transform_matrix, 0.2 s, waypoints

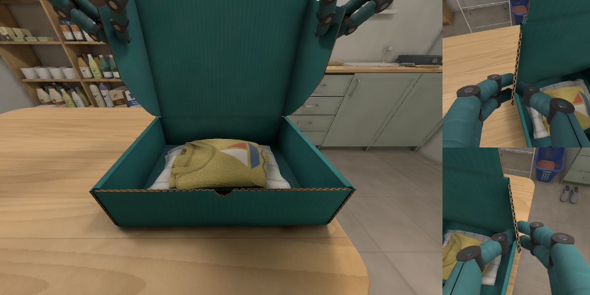R 483 -162 245, 63 17 -76, 27 -96 1, 0, tips 0 -7 145, 12 7 146, -12 8 147. L 480 157 236, 62 -18 -77, -29 -96 0, 0, tips 0 6 145, 12 -9 146, -12 -10 146. Base. Head 0 34. Camera 195 0 218, 82 0 -57, 0 -100 0
right matrix: 0.729 0.275 0.627 0.483 0.215 -0.961 0.172 -0.162 0.650 0.009 -0.760 0.245; gripper: 0.000; thumb: 0.000 -0.007 0.145; index: 0.012 0.007 0.146; middle: -0.012 0.008 0.147
left matrix: 0.734 -0.287 0.615 0.480 -0.221 -0.958 -0.183 0.157 0.642 -0.002 -0.767 0.236; gripper: 0.000; thumb: 0.000 0.006 0.145; index: 0.012 -0.009 0.146; middle: -0.012 -0.010 0.146
base: 0.000 0.000 0.000
head: -0.001 0.602

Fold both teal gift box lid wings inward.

right matrix: 0.759 0.020 0.650 0.483 0.020 -1.000 0.008 -0.148 0.650 0.007 -0.760 0.245; thumb: 0.000 0.002 0.140; index: 0.012 0.001 0.144; middle: -0.012 -0.005 0.142
left matrix: 0.765 -0.040 0.642 0.478 -0.030 -0.999 -0.026 0.143 0.643 0.001 -0.766 0.236; thumb: 0.000 -0.003 0.140; index: 0.012 -0.001 0.144; middle: -0.012 0.002 0.141
base: 0.000 0.000 -0.001
head: 0.009 0.602
